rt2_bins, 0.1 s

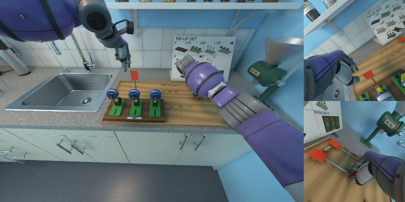R 632 -243 28, 1 -1 -100, 0 -100 1, 9, tips 15 34 125, 24 58 126, 6 58 127, -10 40 66. L 582 132 229, 5 -2 -100, -100 0 -5, 16, tips 15 -31 124, 24 -62 125, 7 -62 125, -10 -40 66. Base. Head 2 44. Camera 161 3 426, 72 3 -69, 4 -100 0

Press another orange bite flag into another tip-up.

0 128 128 128 128 128 128 255 129 135 126 127 125 127 128 127 126 128 128 127 128 128 128 128 128 128 213 128 128 128 128 128 128 128 128 128 128 128 128 128 128 128 128 128
